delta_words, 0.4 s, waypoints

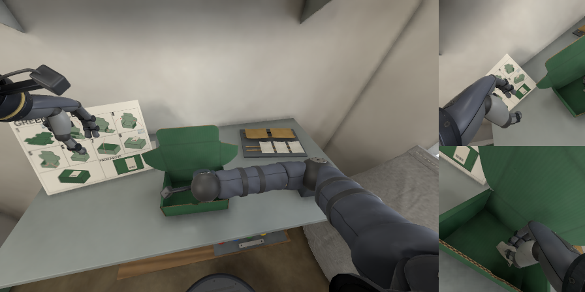R -68 546 308, 0 100 0, -19 0 98, 0, tips 16 38 123, 21 52 125, 4 47 125, -13 47 122, -28 49 109. L -309 251 270, 0 100 0, 16 0 -99, 40, tips 15 -19 124, 24 -74 125, 6 -74 125, -10 -40 66, -21 -39 60. Base. Camera 1426, 0 70 71, 100 0 0

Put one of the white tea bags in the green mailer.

R down 9t499497500i500506501m500510501r500508500l498509501 L right 0 open 1t500500500i500500500m500501500l500500500 B500500500
